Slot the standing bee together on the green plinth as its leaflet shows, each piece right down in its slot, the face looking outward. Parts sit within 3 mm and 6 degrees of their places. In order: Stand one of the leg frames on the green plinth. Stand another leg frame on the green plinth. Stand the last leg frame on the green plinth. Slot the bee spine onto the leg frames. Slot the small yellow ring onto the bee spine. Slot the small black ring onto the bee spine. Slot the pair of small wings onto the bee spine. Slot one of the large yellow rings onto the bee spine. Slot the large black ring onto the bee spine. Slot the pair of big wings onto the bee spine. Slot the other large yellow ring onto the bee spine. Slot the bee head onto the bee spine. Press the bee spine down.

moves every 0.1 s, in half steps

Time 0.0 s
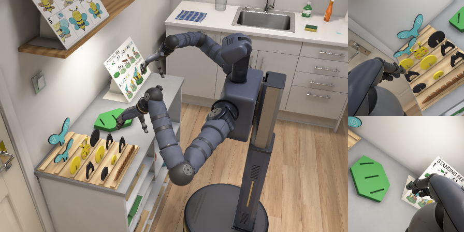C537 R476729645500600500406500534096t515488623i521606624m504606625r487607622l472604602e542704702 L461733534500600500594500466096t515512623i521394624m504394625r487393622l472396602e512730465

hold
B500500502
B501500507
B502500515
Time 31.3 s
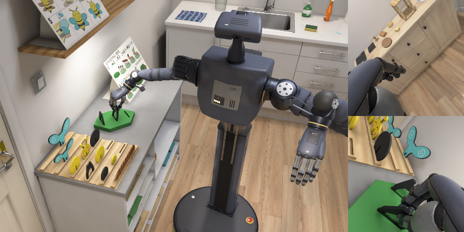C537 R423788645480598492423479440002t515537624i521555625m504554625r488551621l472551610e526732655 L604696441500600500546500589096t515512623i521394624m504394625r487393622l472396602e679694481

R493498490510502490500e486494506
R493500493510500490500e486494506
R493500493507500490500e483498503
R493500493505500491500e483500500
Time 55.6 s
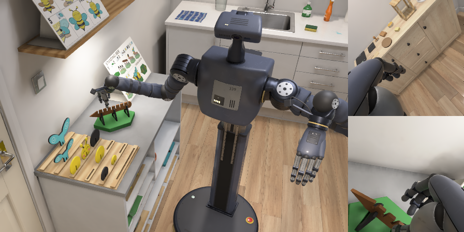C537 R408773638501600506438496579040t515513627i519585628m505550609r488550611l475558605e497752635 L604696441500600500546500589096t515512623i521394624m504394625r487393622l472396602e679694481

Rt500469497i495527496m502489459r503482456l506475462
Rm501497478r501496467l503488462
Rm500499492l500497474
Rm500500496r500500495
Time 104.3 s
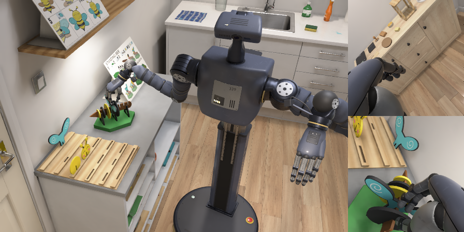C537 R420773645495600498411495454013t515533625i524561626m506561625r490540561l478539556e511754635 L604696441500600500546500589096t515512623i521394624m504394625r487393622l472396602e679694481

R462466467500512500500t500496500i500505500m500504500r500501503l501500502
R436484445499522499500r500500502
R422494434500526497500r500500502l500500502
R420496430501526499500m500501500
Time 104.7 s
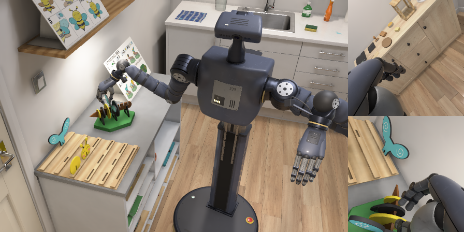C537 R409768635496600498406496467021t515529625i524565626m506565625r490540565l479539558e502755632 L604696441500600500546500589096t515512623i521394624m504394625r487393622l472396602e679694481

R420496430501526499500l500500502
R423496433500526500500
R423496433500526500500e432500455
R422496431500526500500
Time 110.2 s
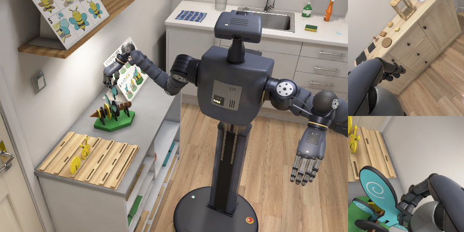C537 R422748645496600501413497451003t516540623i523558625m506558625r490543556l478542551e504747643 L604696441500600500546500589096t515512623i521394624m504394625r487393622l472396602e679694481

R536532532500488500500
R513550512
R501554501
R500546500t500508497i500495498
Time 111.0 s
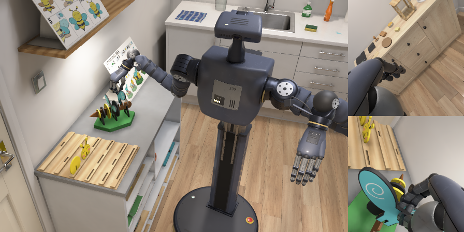C537 R427760649496600501416497447002t515540623i524557625m506558625r490543556l478542551e512750640 L604696441500600500546500589096t515512623i521394624m504394625r487393622l472396602e679693482

R500500500499502501500
R500500503496502504500
R502500504496504507500
R503502503496504507500
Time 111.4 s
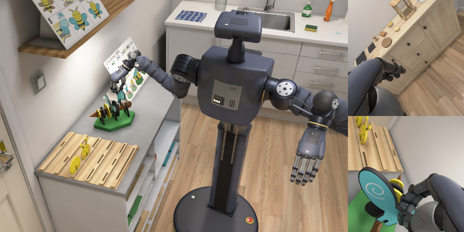C537 R427760649493600499414493449002t515540623i524557625m506558625r490543556l478542551e513751639 L604696441500600500546500589096t515512623i521394624m504394625r487393622l472396602e679693482

R501510501
R500516500
R500522500
R500528500
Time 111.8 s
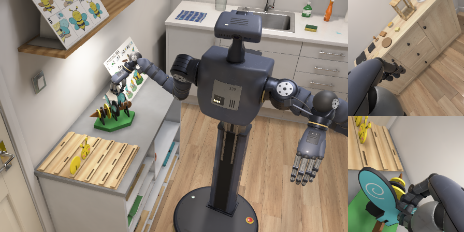C537 R427764649492600498414492449002t515540623i524557625m506558625r490543556l478542551e514752638 L604696441500600500546500589096t515512623i521394624m504394625r487393622l472396602e679693482

R500532500
R500532500
R500532500
R500530500
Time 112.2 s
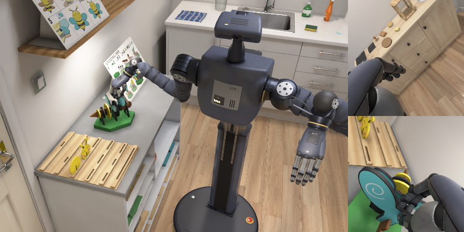C537 R427771649492600498414492449002t515540623i524557625m506558625r490543556l478542551e516754635 L604696441500600500546500589096t515512623i521394624m504394625r487393622l472396602e679693482

R500518500
hold
hold
hold
Rt500504499i499498499m500498499
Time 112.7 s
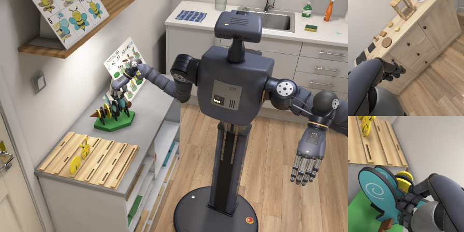C537 R427773649492600498414492449002t515540623i524557625m506558625r490543556l478542551e516755634 L604696441500600500546500589096t515512623i521394624m504394625r487393622l472396602e679693482

Rt501500500i500499500m500499500
R500498500t500498500i500501500m500502500
Rt500498500i500502500m500503500
Rm500502500
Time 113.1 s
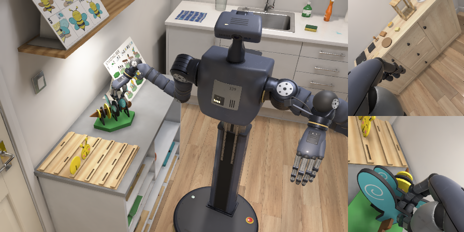C537 R427773649492600498414492449007t516538623i524559625m506560625r490543556l478542551e516755634 L604696441500600500546500589096t515512623i521394624m504394625r487393622l472396602e679693482

hold
Rt500497500i500501500r500498503l500499501
Rt500496501r500498506l501498505
R500496500t500496501i500501500m500501500r500499505l500499504
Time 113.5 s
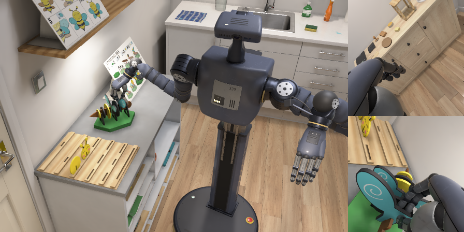C537 R427773649492600498414492449011t515535624i524560625m506561625r490541560l478540554e516755634 L604696441500600500546500589096t515512623i521394624m504394625r487393622l472396602e679693482

R500478500r500500503l500500504
R500458500t500498500r500500502l500499504e490494510
R500438500r500500502l501499504
R500428500t500499500r500500502
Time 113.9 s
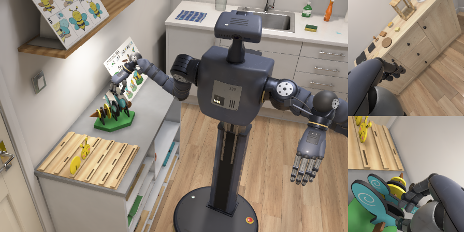C537 R427762649492600498414492449014t515533624i524561625m506561625r490541563l478539559e514753637 L604696441500600500546500589096t515512623i521394624m504394625r487393622l472396602e679694481

R500434500r500500502
R500452500r500500502
R500474500
Rr500500501
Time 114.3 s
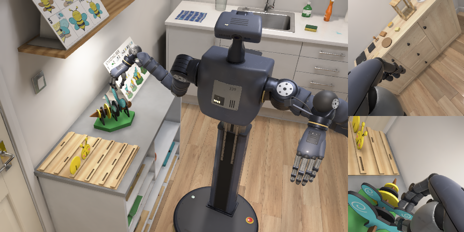C537 R427754649492600498414492449014t515532624i524561625m506561625r490541565l479539559e512749641 L604696441500600500546500589096t515512623i521394624m504394625r487393622l472396602e679694481

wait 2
Rt500499501i500503501m500499500
Rt499490502i499514503m499494496
Rt500474503i497529503m499482476
Rt500463499i494535499m500483460
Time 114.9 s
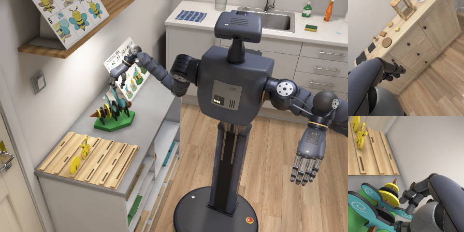C537 R427754649492600498414492449029t514521627i523577629m505552616r490541566l479539559e512749641 L604696441500600500546500589096t515512623i521394624m504394625r487393622l472396602e679694481

Rt501467496i495529495m501492460
Ri494515496m501499478
Ri497506498
Rm500500496
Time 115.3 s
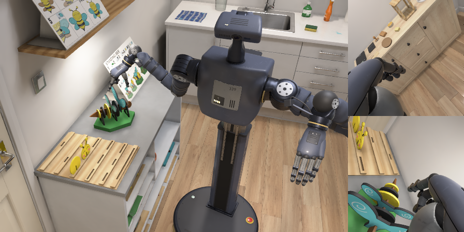C537 R427754649492600498414492449070t515489623i516604624m506543578r490541566l479539559e512749641 L604696441500600500546500589096t515512623i521394624m504394625r487393622l472396602e679694481

hold
hold
hold
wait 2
R492504479500504503500t500512501i500494501
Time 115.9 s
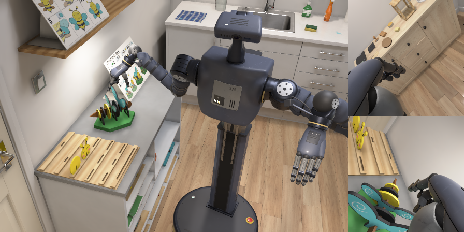C537 R427754649492600498414492449071t515488623i516605624m506543575r490541566l479539559e512749641 L604696441500600500546500589096t515512623i521394624m504394625r487393622l472396602e679694481

R483508454500510503500t500517501i500488501
R473512430499516504500t499515501i499488501
R468514415499518504500t499513500i499491499e487536452
R465516409499518504500t500514500i500490499e484536447
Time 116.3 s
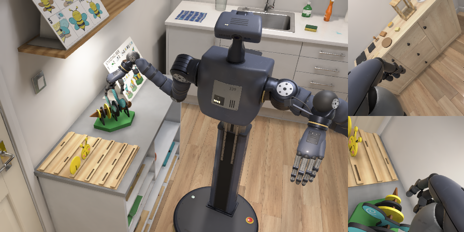C537 R422756635489599498410489458046t515506624i515590626m506543575r490541566l479539559e511755634 L604696441500600500546500589096t515512623i521394624m504394625r487393622l472396602e679694481

R464516408499520504500t500513500i500489500e484532447
R465516406499520504500t500511500i500488500e484530444
R465516406499520504500t500509500i500488500
R465516406499520504500t500508500i500488500
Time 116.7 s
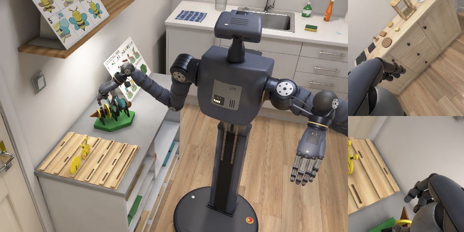C537 R414760615486599499405486472023t515521624i515576625m506543575r490541566l479539559e507762622 L604696441500600500546500589096t515512623i521394624m504394625r487393622l472396602e679693482

R465516406499520507500t500498500i500497500
R466516408499520507500t501503499i501494499m500501499r500500499l500500499
R465518409499520504500t500502500i500496500m500501500r500500501l500500501
R464518408499520504500l500500501
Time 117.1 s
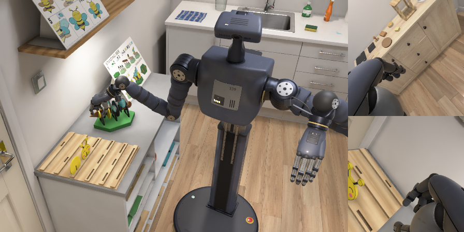C537 R406764595482598501402483487016t515525624i516568625m506544574r490541565l479539559e502766608 L604696441500600500546500589096t515512623i521394624m504394625r487393622l472396602e679693482

R464516408499520504500t500503500i500497500
R465516406499520504500i500497499r500500499l500500499e475506448
R465516406500520506500t501507498i501492498m500500498r500500498l501500498e473502453
R465516409500520506500t500501500i500499500m500499500r500499500l501500500e469498454
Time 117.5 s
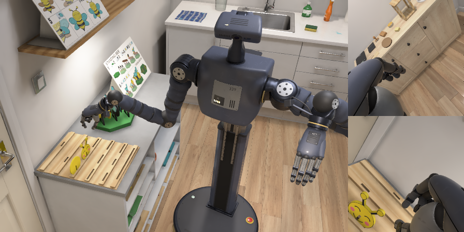C537 R399767577480598503402480501012t515528624i516565625m506544574r490541566l478539559e496768595 L604696440500600500546500589096t515512623i521394624m504394625r487393622l472396602e679694481

R465518406499520504500t500503500i500497500m500500499r500500499l501500500e468494453
R464518408499518504500t500506499i500494499m500500497r500500497l500500498e469492440
R465516409497518506500t500499500i500501500m500500501r500500501l500500501e472490424
R466516410497520506500t499496501i499505501m500500502l500500501e477488420
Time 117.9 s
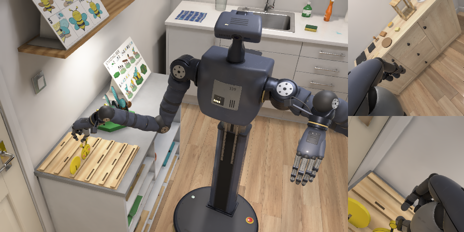C537 R391770557477597505404477515003t516533623i516559624m506544571r490540564l479539558e489766581 L604696441500600500546500589096t515512623i521394624m504394625r487393622l472396602e679694481

R469518416499518504500r500500502e471482437
R479524441500512503500t500498501e478486468
R488530472500506503500e487494499
R497522492e496500510
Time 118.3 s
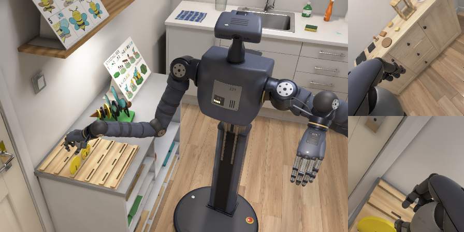C537 R386776541475596507407474526011t515528625i515565625m506544574r490540566l479539559e485763573 L604696440500600500546500589096t515512623i521394624m504394625r487393622l472396602e679694482

hold
hold
hold
R499522501t500502500
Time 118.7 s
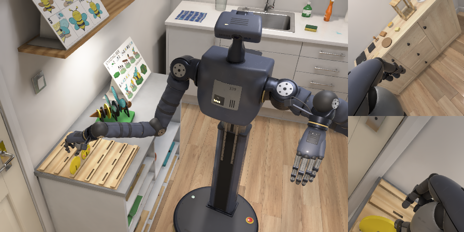C537 R386777541475596507407474526011t515528625i515565625m506544574r490540566l479539559e485763574 L604696441500600500546500589096t515512623i521394624m504394625r487393622l472396602e679694482

R497542503t500506499i500496499m500500499
R497548503t500502500i500498500m500500501
R499542501499500499500t500504499i500496499m500500499
R503526500t500502500i500499500m500500501
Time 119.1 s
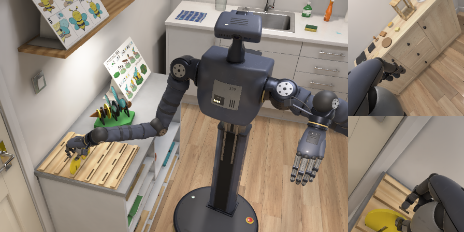C537 R385786541475597507407474526006t515532624i515562625m506544574r490540566l479539559e486764575 L604696441500600500546500589096t515512623i521394624m504394625r487393622l472396602e679694482

R501510499t500504500i500497500
R500502500i500498501
Rt500504500i500497500
Rt500504500i501496500
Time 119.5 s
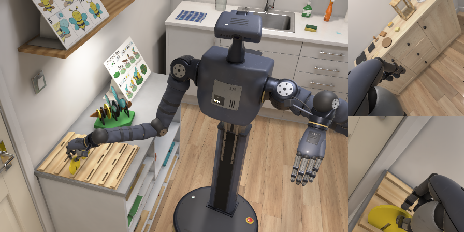C537 R385788541475597507407474526000t515536624i516559625m506544575r490540566l479539559e487764575 L604696440500600500546500589096t515512623i521394624m504394625r487393622l472396602e679694482

Rt500504500i501495500
Rt500504500
Rt500503499i500497499m500500499
Rt501508497i501492497m500500497r500501498l500501498
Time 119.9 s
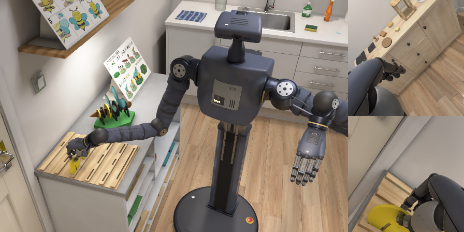C537 R385787541475597507407474526000t515538625i516557626m506544575r490540566l479539559e487764575 L604696441500600500546500589096t515512623i521394624m504394625r487393622l472396602e679694482

Rt501512495i502488495r500500497l501500497
Rm500500497r500500497l501500497
Rt501513496i502488496m500500497r500500497l501500498
R500494500m500500497r500500497l500500498
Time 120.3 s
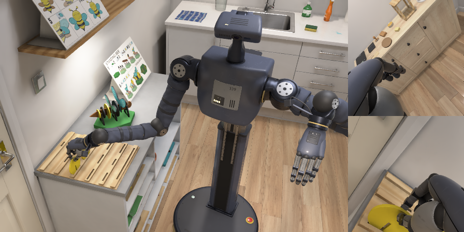C537 R385788541475597507407474526000t516539624i516556625m506544571r490540562l479539556e487764575 L604696441500600500546500589096t515512623i521394624m504394625r487393622l472396602e679694482

R500472500t501512496m500500497r500500497l500500498
R500446500
R500420503i502487495m500500497r500501497l500501498
R502402507
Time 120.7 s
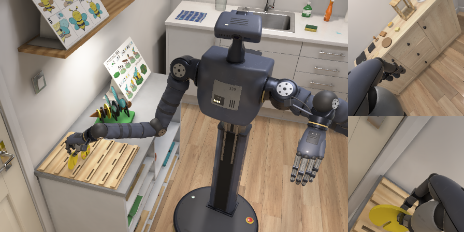C537 R385777541475597507407474526000t515540624i516556625m506544567r491540559l479540554e485763573 L604696441500600500546500589096t515512623i521394624m504394625r487393622l472396602e679694482

R508396521501496499500i502488495m500500497l500501498e470488502
R518404539501492499500m500500497r499501498l500501498
R527426564501486499500
R535448583500482497500
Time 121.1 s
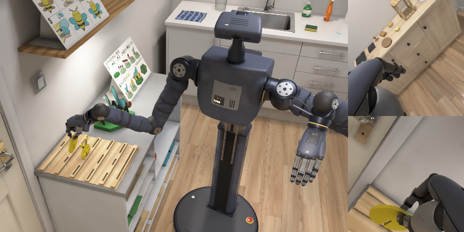C537 R389757550475597506406475521000t515539624i516555625m507544564r490542556l478541551e481762577 L604696440500600500546500589096t515512623i521394624m504394625r487393622l472396602e679694481

R539464595501480496500t502513495i502489496m500501499r500502499l500501499
R542476598503480497500
R542482598501480499500e529508580
R541482599500480497500
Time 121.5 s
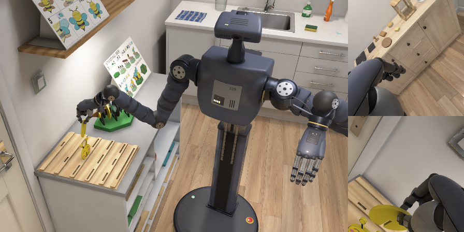C537 R398751570476597503403476506000t515539624i517556625m507545563r490543556l478542550e486765593 L604696441500600500546500589096t515512623i521394624m504394625r487393622l472396602e679694481

R542482601501480496500
R542482601501480496500
R541482599500478497500
R542482598500478497500
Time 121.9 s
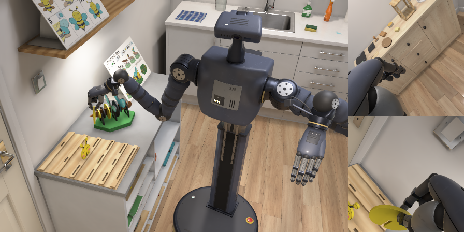C537 R407747592478598500403478490000t515539624i517556625m507545563r490543556l478542550e492764607 L604696441500600500546500589096t515512623i521394624m504394625r487393622l472396602e679694481

R542482598503480497500
R542482598503480497500
R541482599500480497500
R541482599500480497500
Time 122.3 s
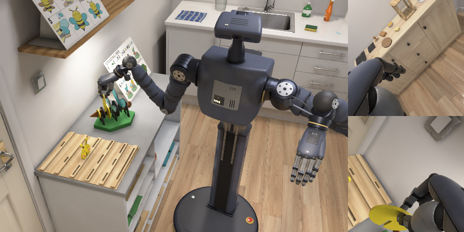C537 R416743614480598497405480475000t515539624i517556625m507545563r490543556l478542550e498761619 L604696441500600500546500589096t515512623i521394624m504394625r487393622l472396602e679694481

R541480599500480497500e532468574
R542482598501478496500e548454592
R544482599501478496500e553448589
R542484598500480497500e554444579
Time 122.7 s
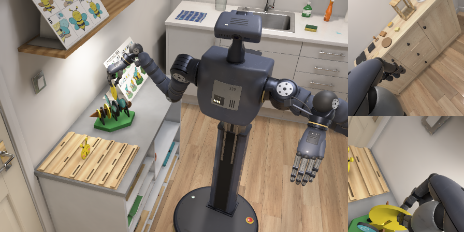C537 R426739635483598495410482460000t515539624i517556625m507545563r490543556l478542550e506752637 L604696441500600500546500589096t515512623i521394624m504394625r487393622l472396602e679694481

R536500590501482499500e548458554
R530522576501484499500
R521544548500490497500
R511558524
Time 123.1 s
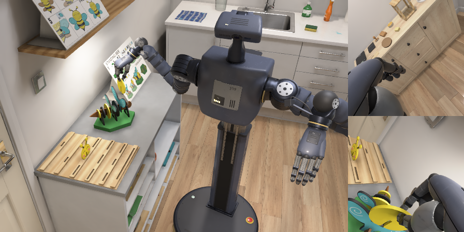C537 R432743651484599493415483450000t515539624i517556625m507545563r490543556l478542550e515747644 L604696441500600500546500589096t515512623i521394624m504394625r487393622l472396602e679694481

R503564508
R501560501
R501554499e501528467
R499546499t503513496e496526469
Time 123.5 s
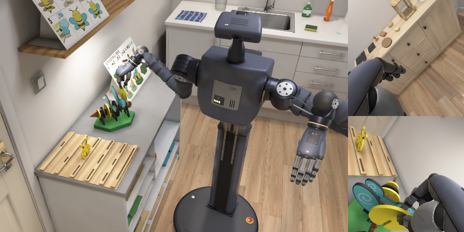C537 R433756652485599493415484450000t515539624i517556625m507545563r490543556l478542550e517752638 L604696441500600500546500589096t515512623i521394624m504394625r487393622l472396602e679694481

R499528499
hold
R500500500
hold
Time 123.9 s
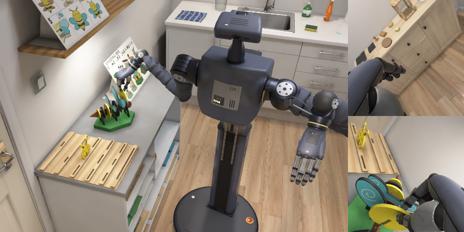C537 R433759652485599493415484450000t516539624i517556625m507545563r490543556l478542550e518754636 L604696441500600500546500589096t515512623i521394624m504394625r487393622l472396602e679694481

hold
R500500500501502499500
R499502501501504496500
R499506501501504496500
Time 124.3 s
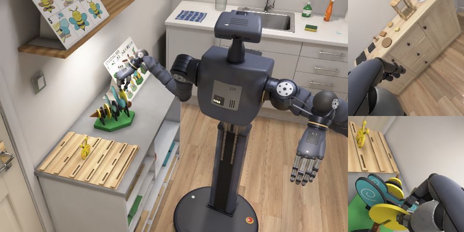C537 R433760653486599494414485451000t516539624i517556625m507545563r490543556l478542550e518754636 L604696441500600500546500589096t515512623i521394624m504394625r487393622l472396602e679694481

R499508501501504496500
R500514500
R500518500
R500524500
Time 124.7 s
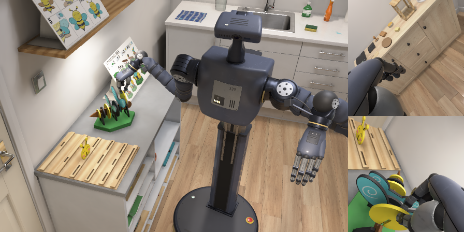C537 R433763653488599495413487452000t516539624i517556625m507545563r490543556l478542550e518754635 L604696441500600500546500589096t515512623i521394624m504394625r487393622l472396602e679694481

R500528500
R500530500
R501532501
R500532500
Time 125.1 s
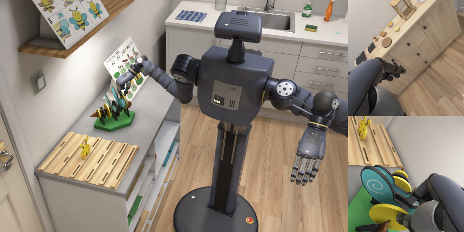C537 R433769653488599495413487452000t516539624i517556625m507545563r490543556l478542550e519756633 L604696441500600500546500589096t515512623i521394624m504394625r487393622l472396602e679694481

R500530500
R500530500
R500528500
R500518500
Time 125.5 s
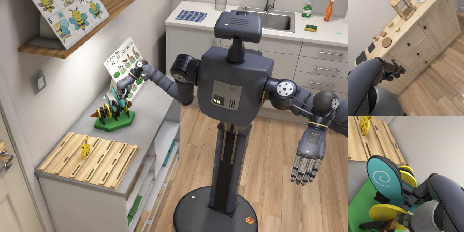C537 R432776653488599495413487452000t516539624i517556625m507545563r490543556l478542550e520757631 L604696441500600500546500589096t515512623i521394624m504394625r487393622l472396602e679694481

hold
hold
Rt502510496i501492497
R500498500t500503499i500497499
Rt500499500i500501500
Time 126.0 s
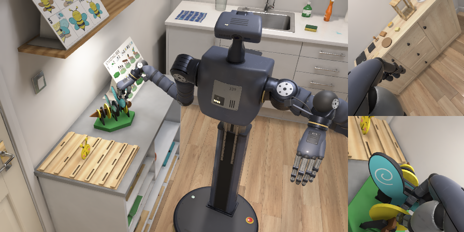C537 R432776653488599495413487452000t516539624i517556625m507545563r490543556l478542550e520757631 L604696441500600500546500589096t515512623i521394624m504394625r487393622l472396602e679694481

Rt500498500i500502500
Rt500497500i500503500
Rt500496500i499504500
hold
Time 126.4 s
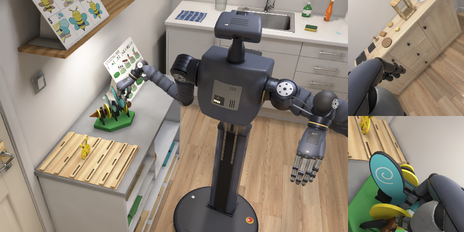C537 R433776653488599495413487452001t516536625i517558625m507545563r490543556l478542550e521757631 L604696441500600500546500589096t515512623i521394624m504394625r487393622l472396602e679694481

Ri500503500
Ri500503500
R500496500
R501480501e493500502
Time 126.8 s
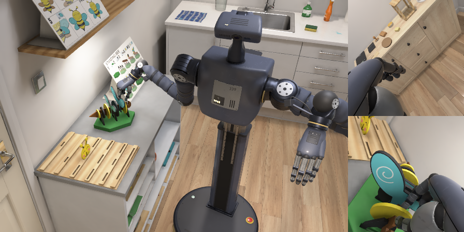C537 R433776653488599495413487452004t516534625i516560625m507545563r490543556l478542550e521757631 L604696441500600500546500589096t515512623i521394624m504394625r487393622l472396602e679694481

R500460500
R495434490500502500500t500499500m500500502r500499501l500499501
R489418476501506501500i500499500m500501504r500499502l501497503
R477430448504514501500m500500505r500498506l500499504
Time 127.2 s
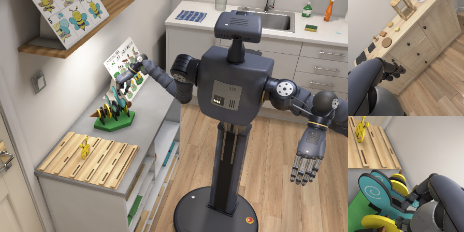C537 R432763650487599496412487454006t516533625i516563625m507545565r490542557l478541552e518755634 L604696441500600500546500589096t515512623i521394624m504394625r487393622l472396602e679694481

R465458420504522501500t499495500i499502500m500498507r500499504l500500505
R456488404506524503500i499503500m500498506r500499507l501499505e476530453
R453508401506526503500r500499505l500500503e477534440
R453518401506526503500m500500502r500499503l500500502e478534436
